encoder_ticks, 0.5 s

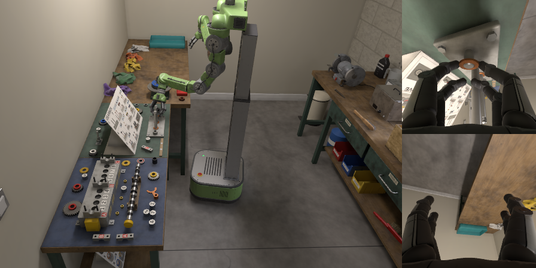R joints 61 -23 68 87 124 142 35, 282 -571 1112, 17 -34 -93, 88 47 -1, 126, tips 18 -74 147, 18 74 147, -18 74 147, -18 -74 147. L joints -21 -1 20 71 104 119 149, 475 207 862, 10 59 -80, -99 17 0, 33, tips 19 24 146, 18 -25 147, -18 -12 143, -18 12 143. Torso joints 829. Base. Camera -6 1998 2023, 7 -81 -58, -99 -12 5
2747,1783,2825,3042,3455,3668,2442,126,18,-74,147,18,74,147,-18,74,147,-18,-74,147,1814,2040,2273,2856,3226,3398,3738,33,19,24,146,18,-25,147,-18,-12,143,-18,12,143,829,0,0,2048

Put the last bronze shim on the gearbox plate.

2747,1783,2825,3042,3456,3668,2442,126,18,-74,147,18,74,147,-18,74,147,-18,-74,147,1813,2058,2243,2832,3251,3356,3783,18,19,16,144,18,-12,143,-18,-12,143,-18,12,143,829,0,0,2048
